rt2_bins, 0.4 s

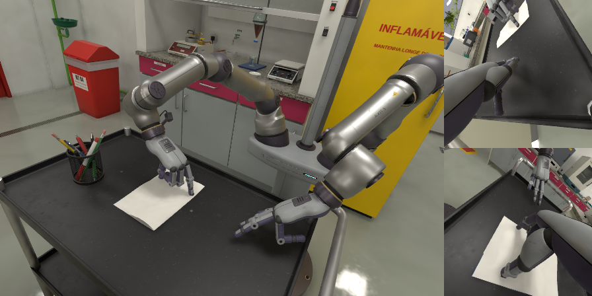R 608 -227 865, 1 -1 -100, 6 100 -1, 62, tips 19 -4 137, 28 111 138, 6 36 99, -11 31 88. L 597 121 858, 20 17 -97, -46 89 6, 34, tips 61 -114 82, 34 -160 104, 6 -170 110, -10 -25 88. Camera 1031 157 1340, -75 -42 -51, -54 83 11

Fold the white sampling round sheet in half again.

0 128 128 128 128 128 128 106 128 128 128 128 128 128 128 128 128 128 128 128 128 128 117 128 128 128 173 128 128 128 128 128 128 128 128 128 128 128 128
